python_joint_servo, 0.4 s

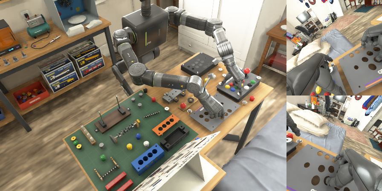R joints 89 22 -78 55 70 -53 40, 735 -119 846, 0 29 -96, 100 0 0, 39, tips 15 10 125, 15 83 126, 6 44 74, -10 40 66, -21 39 59. L joints 96 13 -81 59 59 -67 52, 708 42 896, 0 -10 -99, -100 -1 0, 72, tips 15 12 123, 15 -105 124, 6 -44 74, -10 -40 67, -22 -39 59. Torso joints 196. Base. Camera 1110 -812 1735, -59 39 -70, 63 77 -10
right.servo_j([1.559, 0.391, -1.361, 0.955, 1.223, -0.917, 0.691])
right.gripper.move(0.039)
right.move_thumb(0.015, 0.010, 0.125)
right.move_index(0.015, 0.083, 0.126)
right.move_middle(0.006, 0.044, 0.074)
right.move_ring(-0.010, 0.040, 0.066)
right.move_little(-0.021, 0.039, 0.059)
left.servo_j([1.679, 0.228, -1.412, 1.036, 1.036, -1.173, 0.909])
left.gripper.move(0.072)
left.move_thumb(0.015, 0.012, 0.123)
left.move_index(0.015, -0.105, 0.124)
left.move_middle(0.006, -0.044, 0.074)
left.move_ring(-0.010, -0.040, 0.067)
left.move_little(-0.022, -0.039, 0.059)
torso.move(0.196)
base.move(0.000, 0.000, 0.000)

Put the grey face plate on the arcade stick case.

right.servo_j([1.540, 0.404, -1.356, 0.955, 1.223, -0.901, 0.675])
right.gripper.move(0.038)
right.move_thumb(0.015, 0.010, 0.124)
right.move_index(0.015, 0.084, 0.126)
right.move_middle(0.006, 0.043, 0.074)
left.move_index(0.015, -0.106, 0.124)
left.move_little(-0.021, -0.039, 0.059)
